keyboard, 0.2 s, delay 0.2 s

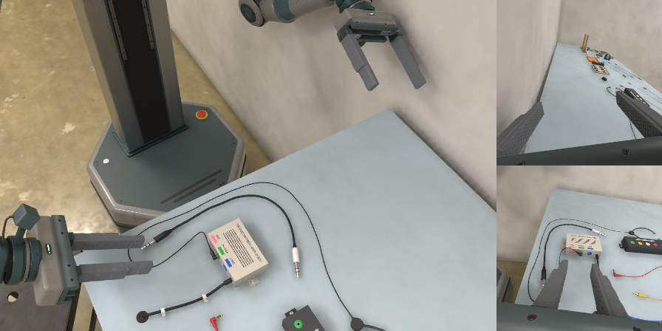R -175 722 348, 78 54 31, 39 -4 -92, 40. L 297 653 690, 33 25 -91, -84 -36 -41, 128. Camera 832, 1 80 59, 100 -1 0

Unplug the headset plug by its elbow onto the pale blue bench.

R> d22 f18 w9 q2 j1
